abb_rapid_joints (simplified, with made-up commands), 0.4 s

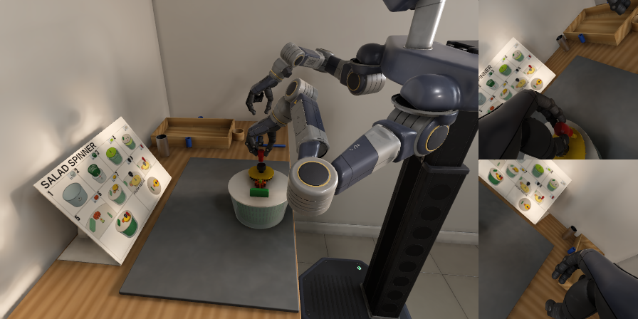R joints 64 93 -72 118 73 -80 50, 458 -210 235, 0 0 -100, 100 9 0, 33, tips 15 23 124, 24 71 125, 6 71 125, -10 40 66, -21 39 60. L joints 31 80 -74 117 54 -93 61, 439 46 194, 0 1 -100, -96 29 0, 15, tips 15 -32 124, 24 -63 125, 6 -62 125, -10 -42 56, -22 -42 51. Torso joints 603. Base. Camera 408 833 637, 11 -85 -51, -99 -12 -2
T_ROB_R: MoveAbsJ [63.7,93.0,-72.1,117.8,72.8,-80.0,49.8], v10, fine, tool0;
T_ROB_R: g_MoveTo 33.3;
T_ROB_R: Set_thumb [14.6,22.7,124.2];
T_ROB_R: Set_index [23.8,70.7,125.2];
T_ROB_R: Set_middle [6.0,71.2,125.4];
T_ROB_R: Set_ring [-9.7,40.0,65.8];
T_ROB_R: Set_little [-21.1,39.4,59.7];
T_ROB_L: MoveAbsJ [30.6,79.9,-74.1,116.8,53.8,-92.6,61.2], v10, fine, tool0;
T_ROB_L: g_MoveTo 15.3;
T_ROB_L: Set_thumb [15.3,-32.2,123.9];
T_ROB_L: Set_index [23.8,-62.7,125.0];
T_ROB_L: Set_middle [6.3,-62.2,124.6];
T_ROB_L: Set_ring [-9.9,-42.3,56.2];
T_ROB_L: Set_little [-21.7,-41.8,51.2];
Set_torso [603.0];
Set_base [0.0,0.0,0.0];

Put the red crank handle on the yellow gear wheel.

T_ROB_R: Set_thumb [14.4,22.9,124.0];
T_ROB_R: Set_index [23.8,70.8,126.0];
T_ROB_R: Set_middle [6.1,71.3,125.4];
T_ROB_R: Set_little [-20.9,39.4,59.8];
T_ROB_L: MoveAbsJ [30.9,79.8,-74.0,116.9,53.9,-92.5,60.9], v10, fine, tool0;
T_ROB_L: g_MoveTo 0.4;
T_ROB_L: Set_thumb [16.4,-46.3,119.5];
T_ROB_L: Set_index [22.4,-55.5,123.0];
T_ROB_L: Set_middle [6.1,-55.4,121.7];
T_ROB_L: Set_ring [-10.0,-42.5,55.9];
T_ROB_L: Set_little [-21.1,-41.1,51.3];
Set_base [-0.1,0.1,0.0];
